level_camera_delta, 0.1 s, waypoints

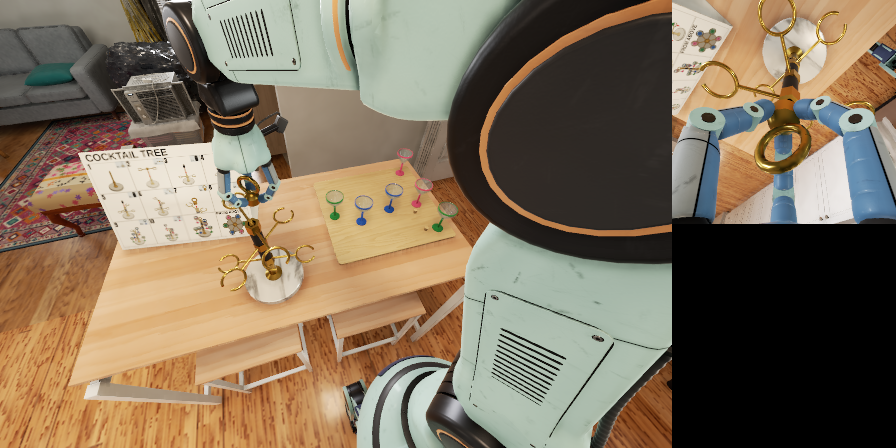R -165 337 336, -10 99 1, 37 5 -93, 22, tips 0 -18 145, 16 9 146, -18 10 145. Base. Head -16 52. Camera 1550, 0 79 62, 100 0 0

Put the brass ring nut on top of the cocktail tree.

R486521481500492501486t500516491i479488486m522488487 B500500500 E502500
